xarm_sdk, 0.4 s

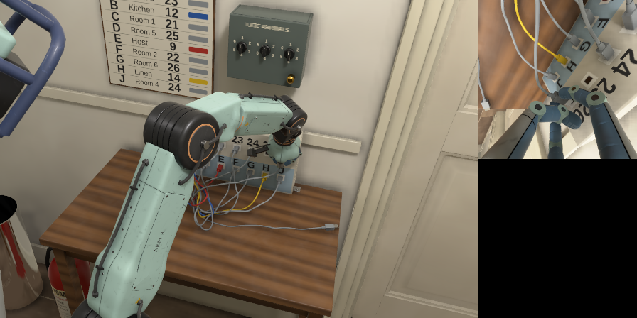R 598 -203 144, 48 3 -88, 88 3 48, 19, tips 0 26 111, 13 4 143, -13 3 143. Base. Camera -409 -289 843, 80 17 -57, 24 -97 6
arm.set_servo_cartesian([598.3, -202.7, 143.7, 151.3, -0.6, 92.1])
arm.set_gripper_position(112)
arm.move_thumb(0.0, 25.8, 111.0)
arm.move_index(12.6, 3.7, 143.2)
arm.move_middle(-12.8, 2.7, 142.6)
base.move(0.0, 0.0, 0.0)

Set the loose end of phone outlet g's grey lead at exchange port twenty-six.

arm.set_servo_cartesian([603.0, -202.4, 142.8, 158.6, -0.5, 94.1])
arm.set_gripper_position(22)
arm.move_thumb(0.0, 25.8, 111.1)
arm.move_index(-2.0, 1.0, 135.9)
arm.move_middle(1.9, 1.9, 135.4)
base.move(0.2, 0.0, 0.0)
